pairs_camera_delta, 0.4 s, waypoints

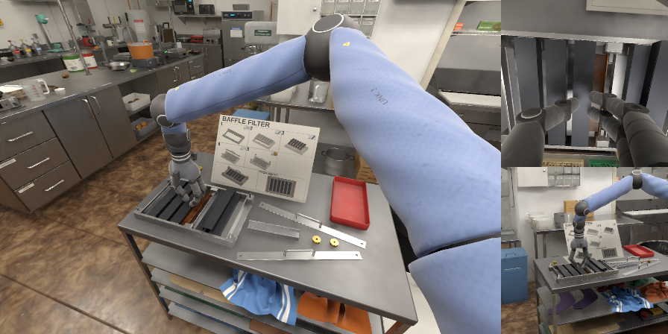R -226 118 824, 0 82 58, 95 19 -27, 13, tips 0 -20 176, 15 16 177, -15 15 179. Head -9 35. Camera 633, 0 -81 -58

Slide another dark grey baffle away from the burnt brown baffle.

position x=-3 y=-24 z=-16 rotation rx=+0.1 ry=+0.1 rz=+0.1 grip=-13 thumb thumb_x=+0 thumb_y=+13 thumb_z=-5 index index_x=+0 index_y=-6 index_z=-2 middle middle_x=+0 middle_y=-14 middle_z=-5
